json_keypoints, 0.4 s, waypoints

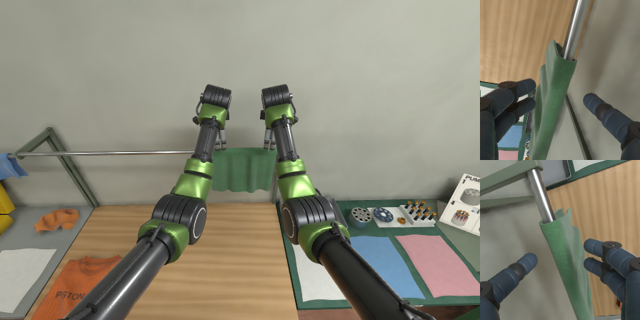R 823 -117 1403, 14 0 -99, -97 19 -13, 51, tips 0 -34 145, 12 34 147, -12 34 147. L 821 81 1403, 14 0 -99, 97 18 14, 52, tips 0 35 146, 12 -34 147, -12 -34 147. Base. Head 0 38. Camera 125 0 1860, 79 0 -62, 0 -100 0
{"right": {"points": [806.3, -116.9, 1522.2, 857.0, -123.3, 1408.1, 788.2, -110.1, 1398.6], "thumb": [0.0, -33.9, 145.5], "index": [11.5, 34.1, 146.5], "middle": [-11.5, 33.8, 146.7]}, "left": {"points": [804.4, 80.5, 1521.9, 856.3, 87.4, 1408.1, 786.1, 74.4, 1398.1], "thumb": [0.0, 34.8, 145.5], "index": [11.5, -34.5, 146.7], "middle": [-11.5, -34.3, 146.6]}, "base": [0.0, 0.0, 0.000], "head": [0.001, 0.663]}

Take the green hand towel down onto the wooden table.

{"right": {"points": [813.2, -115.9, 1495.6, 860.6, -121.7, 1380.9, 798.0, -109.7, 1372.5], "thumb": [0.0, -30.4, 145.5], "index": [11.5, 29.3, 146.6], "middle": [-11.5, 29.4, 146.8]}, "left": {"points": [810.0, 82.3, 1494.2, 858.2, 88.6, 1379.8, 795.3, 76.9, 1370.9], "thumb": [0.0, 30.1, 145.0], "index": [11.5, -30.4, 146.8], "middle": [-11.5, -29.4, 146.7]}}
